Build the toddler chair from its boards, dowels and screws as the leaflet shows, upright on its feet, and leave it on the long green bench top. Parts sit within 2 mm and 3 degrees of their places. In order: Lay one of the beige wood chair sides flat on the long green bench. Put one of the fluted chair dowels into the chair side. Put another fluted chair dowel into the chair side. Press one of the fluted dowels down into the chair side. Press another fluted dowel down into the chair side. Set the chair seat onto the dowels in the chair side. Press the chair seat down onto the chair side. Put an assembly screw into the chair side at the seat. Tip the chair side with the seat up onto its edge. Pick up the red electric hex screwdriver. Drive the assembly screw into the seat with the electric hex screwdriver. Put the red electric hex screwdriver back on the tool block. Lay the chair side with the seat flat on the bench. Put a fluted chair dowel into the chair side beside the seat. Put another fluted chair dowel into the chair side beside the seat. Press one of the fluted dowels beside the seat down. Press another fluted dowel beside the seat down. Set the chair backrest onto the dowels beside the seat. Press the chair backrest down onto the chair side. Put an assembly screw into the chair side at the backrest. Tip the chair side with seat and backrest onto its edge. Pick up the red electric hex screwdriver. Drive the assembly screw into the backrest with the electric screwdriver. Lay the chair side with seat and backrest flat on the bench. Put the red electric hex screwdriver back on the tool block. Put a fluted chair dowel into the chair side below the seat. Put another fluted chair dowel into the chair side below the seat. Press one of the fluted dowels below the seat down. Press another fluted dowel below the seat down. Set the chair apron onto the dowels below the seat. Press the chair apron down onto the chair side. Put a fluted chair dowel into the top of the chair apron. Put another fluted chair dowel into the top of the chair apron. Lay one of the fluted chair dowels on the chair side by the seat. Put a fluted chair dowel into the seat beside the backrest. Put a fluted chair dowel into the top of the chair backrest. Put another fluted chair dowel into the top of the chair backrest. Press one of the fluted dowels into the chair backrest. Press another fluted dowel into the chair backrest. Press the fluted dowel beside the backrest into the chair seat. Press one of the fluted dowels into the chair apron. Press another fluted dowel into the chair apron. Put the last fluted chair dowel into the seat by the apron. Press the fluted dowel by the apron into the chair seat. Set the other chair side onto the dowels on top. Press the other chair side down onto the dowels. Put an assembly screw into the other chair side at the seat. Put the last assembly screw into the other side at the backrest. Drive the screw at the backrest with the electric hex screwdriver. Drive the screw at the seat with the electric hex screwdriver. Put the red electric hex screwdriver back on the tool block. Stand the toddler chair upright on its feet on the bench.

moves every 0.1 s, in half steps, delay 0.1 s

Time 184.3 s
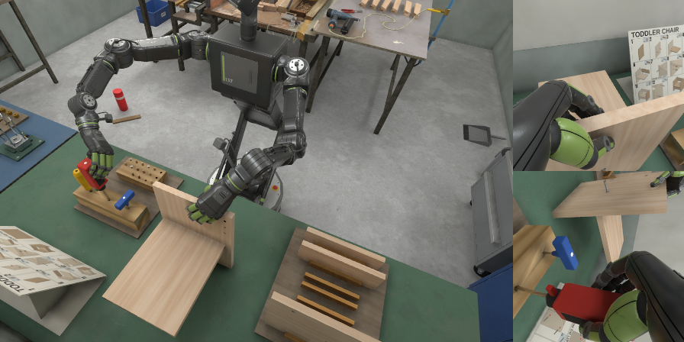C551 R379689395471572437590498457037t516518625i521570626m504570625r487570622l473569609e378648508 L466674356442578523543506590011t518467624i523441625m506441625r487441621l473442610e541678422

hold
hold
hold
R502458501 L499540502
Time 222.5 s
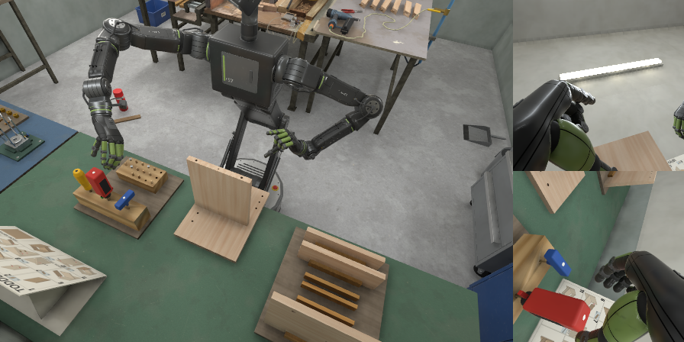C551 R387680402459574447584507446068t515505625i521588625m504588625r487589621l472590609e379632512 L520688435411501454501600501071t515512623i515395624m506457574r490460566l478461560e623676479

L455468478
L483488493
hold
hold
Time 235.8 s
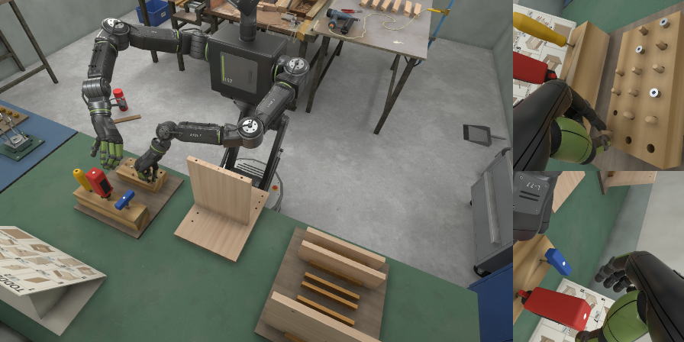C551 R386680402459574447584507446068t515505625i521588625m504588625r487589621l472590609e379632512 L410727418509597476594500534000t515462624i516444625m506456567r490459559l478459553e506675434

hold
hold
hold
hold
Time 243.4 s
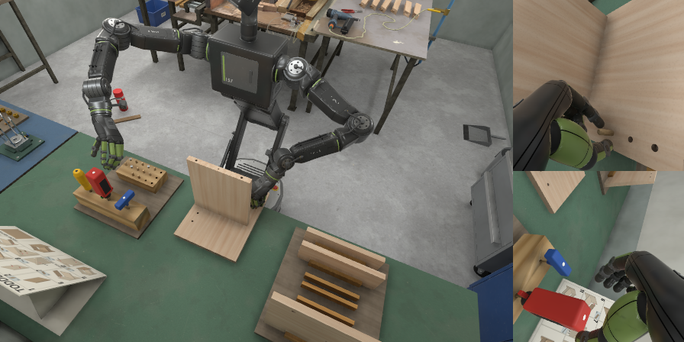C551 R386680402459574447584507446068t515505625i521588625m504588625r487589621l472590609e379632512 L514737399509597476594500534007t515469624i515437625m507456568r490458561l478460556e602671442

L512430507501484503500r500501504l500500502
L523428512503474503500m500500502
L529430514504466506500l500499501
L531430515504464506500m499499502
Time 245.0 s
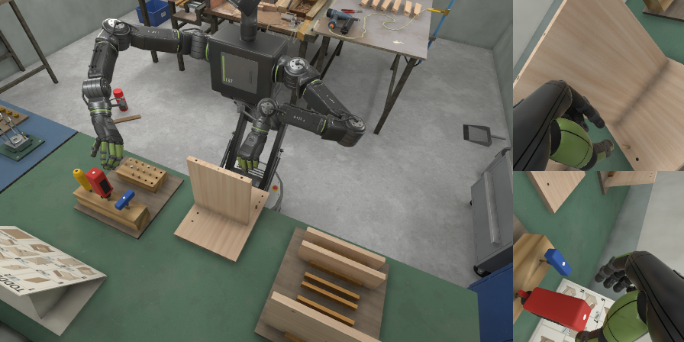C551 R386680402459574447584507446068t515505625i521588625m504588625r487589621l472590609e379632512 L502699414512599488561502579007t515469624i516438625m506456574r490460566l478461560e587665429

L399524526498518499500
L399524526498518499500e404520476
L401524527496518499500e403514483
L402522525496518499500e402512491
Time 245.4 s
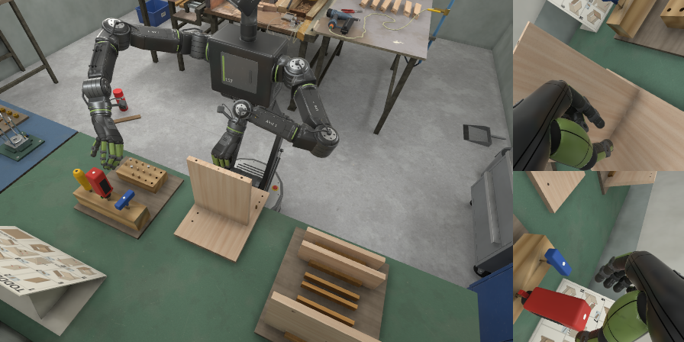C551 R386680402459574447584507446068t515505625i521588625m504588625r487589621l472590609e379632512 L480705419512598485571502570007t515469624i516438625m506456574r490460566l478461560e564671421

L402524525498518499500e408514498
L402524525498518499500
L402524525498518499500
L403524526496518499500
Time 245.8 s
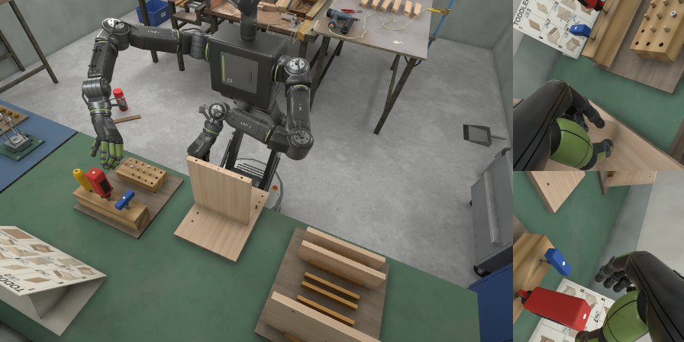C551 R386680402459574447584507446068t515505625i521588625m504588625r487589621l472590609e379632512 L458710424512598482580501560007t515469624i516438625m506456574r490460566l478461560e544673420

L403524526496518499500
L402524523498516499500e415504524
L402524523498516499500e420502528
L402522523497518501500e419502534
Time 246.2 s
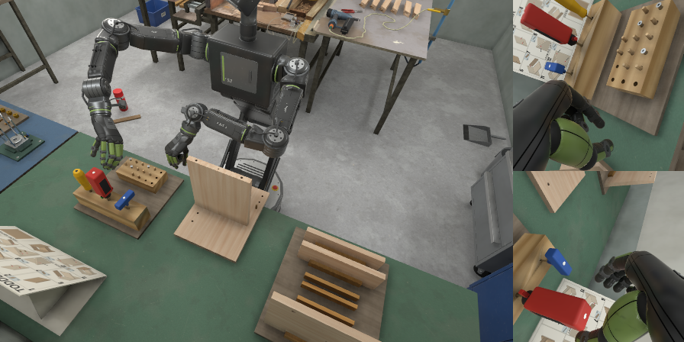C551 R386680402459574447584507446068t515505625i521588625m504588625r487589621l472590609e379632512 L436716429512597479587500549007t515469624i516438625m506456574r490460566l478461560e524675425

L404522524497518501500e422502540
L405524522498518499500
L426518518498514499500
L466506510
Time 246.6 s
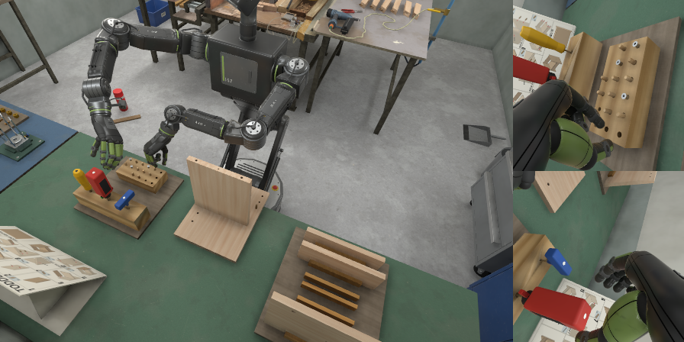C551 R386680402459574447584507446068t515505625i521588625m504588625r487589621l472590609e379632512 L414721434510597476593499537007t515469624i516438625m506456574r490460566l478461560e506675433

hold
hold
L505498498
hold
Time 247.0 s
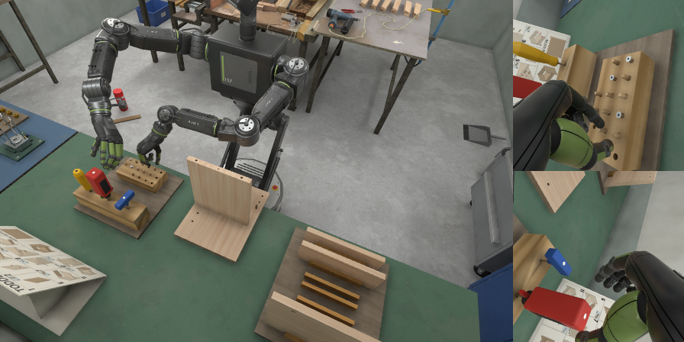C551 R386680402459574447584507446068t515505625i521588625m504588625r487589621l472590609e379632512 L409722435509597476594500535007t515469624i516438625m506456574r490460566l478461560e503675436

hold
L502498501
L504498500
hold
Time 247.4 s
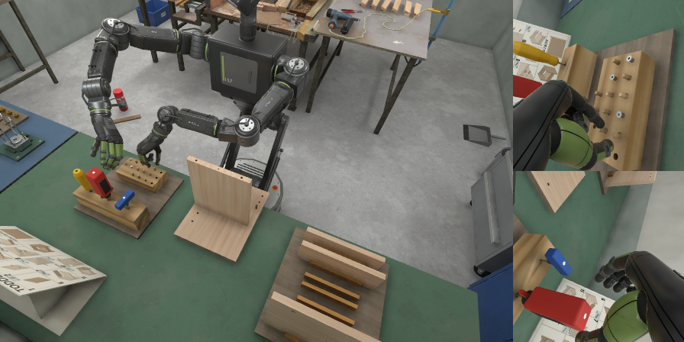C551 R386680402459574447584507446068t515505625i521588625m504588625r487589621l472590609e379632512 L409723435509597476594500535007t515469624i516438625m506456574r490460566l478461560e503676436

hold
hold
L502512501
L504524501
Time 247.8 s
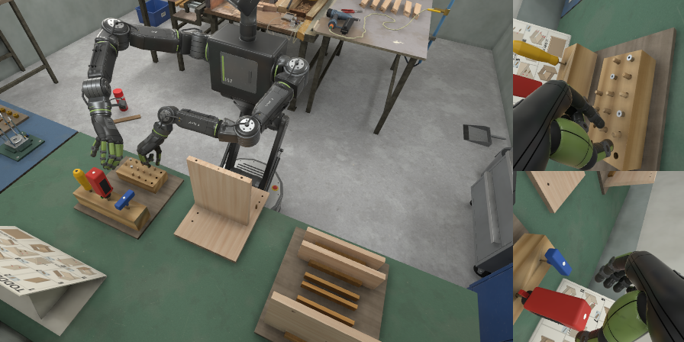C551 R386680402459574447584507446068t515505625i521588625m504588625r487589621l472590609e379632512 L410723435509597476594500535007t515469624i516438625m506456574r490460566l478461560e503676436

L504526501
L504520501
L503512503
hold
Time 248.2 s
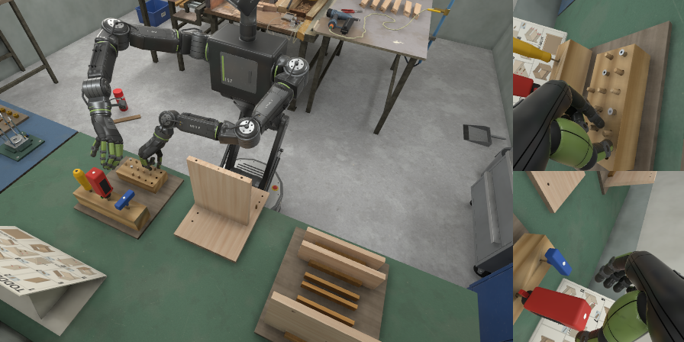C551 R386680402459574447584507446068t515505625i521588625m504588625r487589621l472590609e379632512 L410728435509597476594500535007t515469624i516438625m506456574r490460566l478461560e503679437

hold
Lt500495500i500505500
hold
Lt500495500i501506500
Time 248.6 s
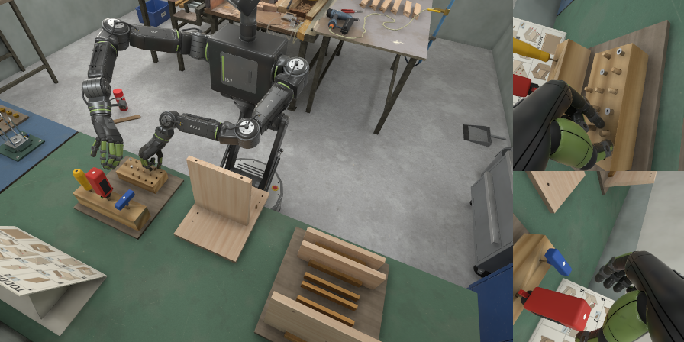C551 R386680402459574447584507446068t515505625i521588625m504588625r487589621l472590609e379632512 L410729435509597476594500535006t515469625i516438626m506456574r490460566l478461560e503679437

Lt500495500i501506500
Lt500495500i501506500
Lt500498500
Lt501495498i501506497m500500499l501500499
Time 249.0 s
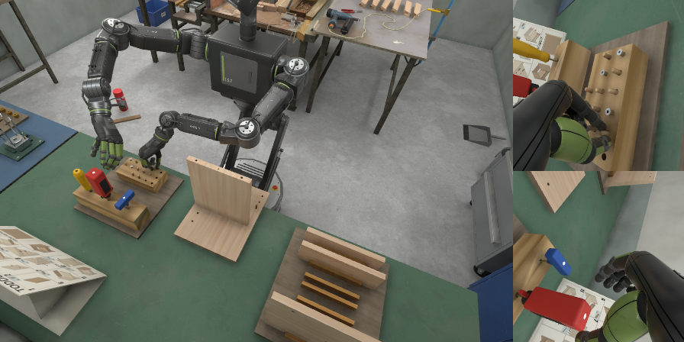C551 R386680402459574447584507446068t515505625i521588625m504588625r487589621l472590609e379632512 L409728435509597476594500535000t515463625i516443627m506456574r490460566l478461560e503679437

Lt501494498i501507497m501500497r500500497l501500497
hold
Lt500496498i500505498m500500497r500500497l500500497
Lt500495498i501505498m500500497r500499498
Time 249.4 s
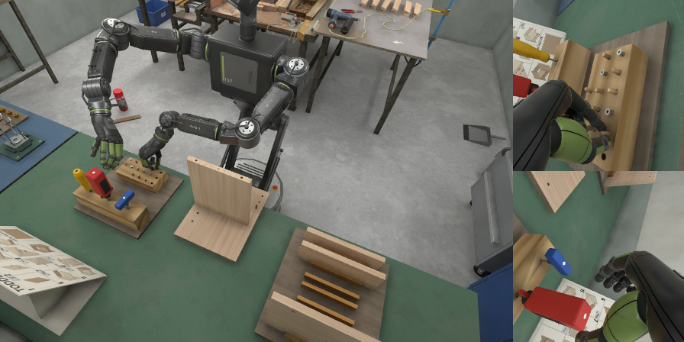C551 R386680402459574447584507446068t515505625i521588625m504588625r487589621l472590609e379632512 L409729435509597476594500535000t515463625i516444626m507456572r490460563l479461557e503679437

Lm500500497r500499498l500499498
Lt501496499i501505499
hold
hold
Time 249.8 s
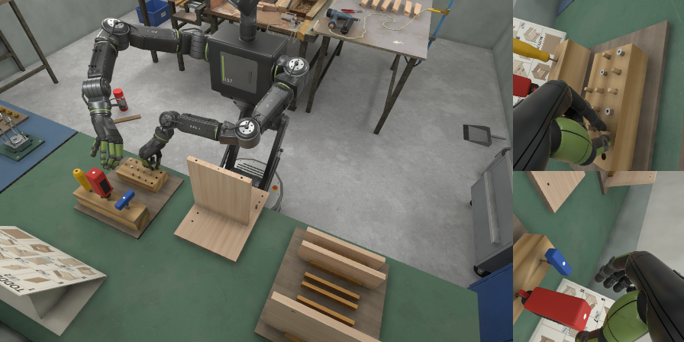C551 R386680402459574447584507446068t515505625i521588625m504588625r487589621l472590609e379632512 L410729435509597476594500535000t515463624i516444626m506456569r490459561l479460555e503679437

hold
hold
hold
Lt500494498m500500499r500499499
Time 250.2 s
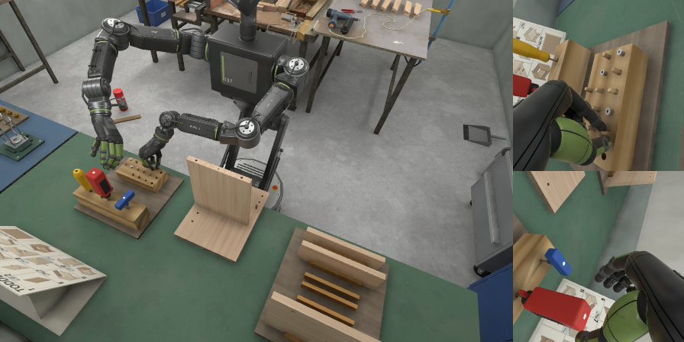C551 R386680402459574447584507446068t515505625i521588625m504588625r487589621l472590609e379632512 L410728435509597476594500535000t515463624i516444626m507456568r490459561l479460555e503679437

L503492499i501506498l500500499
L503486499m500500499
Lt500495499i500505498
L504494501
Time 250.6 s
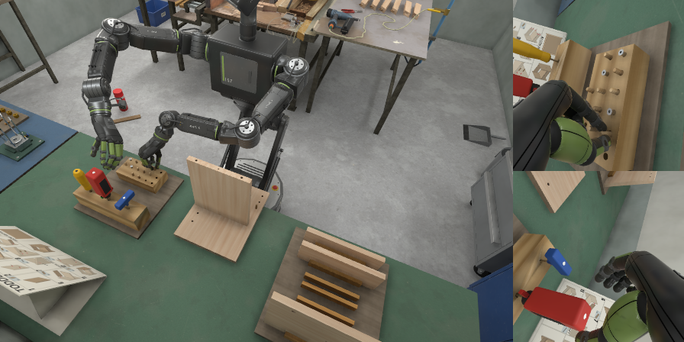C551 R386680402459574447584507446068t515505625i521588625m504588625r487589621l472590609e379632512 L410727435509597476594500535000t515463624i516445626m507456568r490458560l478460554e503678437

Lt501495499
Ll500500501
Lm500500501
hold
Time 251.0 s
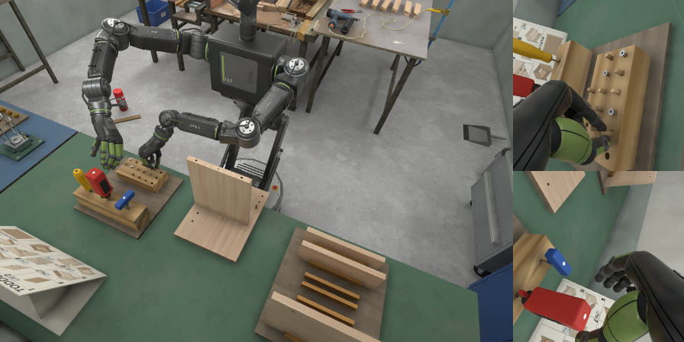C551 R386680402459574447584507446068t515505625i521588625m504588625r487589621l472590609e379632512 L410727435509597476594500535000t515463624i516444626m507456567r490458560l478460554e503678437

L503496503
hold
hold
hold
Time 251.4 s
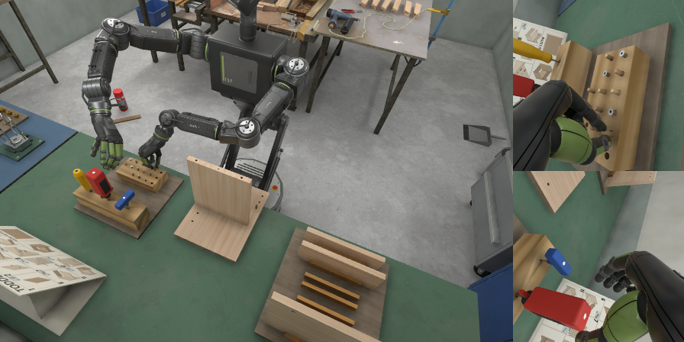C551 R386680402459574447584507446068t515505625i521588625m504588625r487589621l472590609e379632512 L410727435509597476594500535000t515463624i516444626m507456568r490458560l478460555e503678437

hold
hold
hold
hold
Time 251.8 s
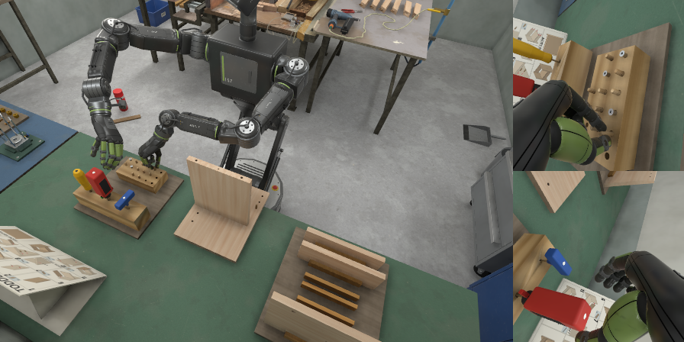C551 R386680402459574447584507446068t515505625i521588625m504588625r487589621l472590609e379632512 L410727435509597476594500535000t515463624i516444626m507456568r490458560l478460555e503678437

hold
hold
hold
hold
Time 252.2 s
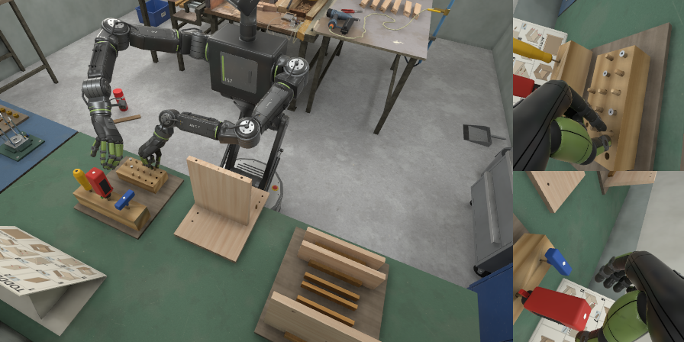C551 R386680402459574447584507446068t515505625i521588625m504588625r487589621l472590609e379632512 L410727435509597476594500535000t515463624i516444626m507456568r490458560l478460555e503678437

hold
hold
hold
hold
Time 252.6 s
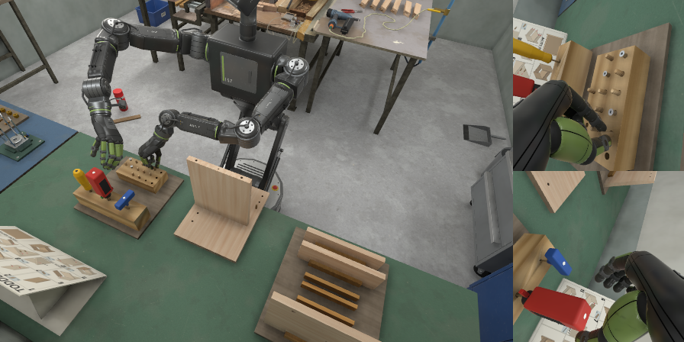C551 R386680402459574447584507446068t515505625i521588625m504588625r487589621l472590609e379632512 L410727435509597476594500535000t515463624i516444626m507456568r490458560l478460555e503678437

hold
Lt500498499r500500501
hold
hold
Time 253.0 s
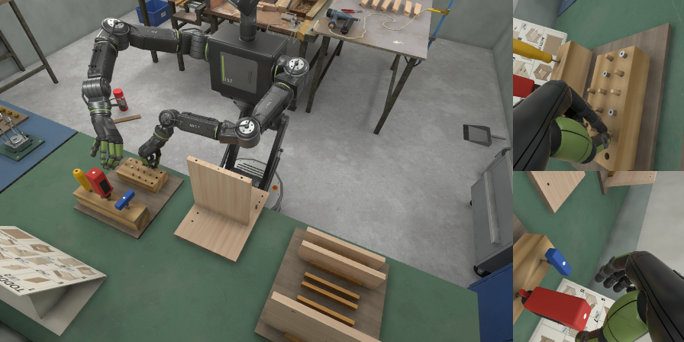C551 R386680402459574447584507446068t515505625i521588625m504588625r487589621l472590609e379632512 L410727435509597476594500535000t516460624i517447625m507456568r490458560l478460555e503678437

Lt499498501i499497501m500500506r500501506l501501505
hold
L504496500t500497501
L504480500t500499499i500503499
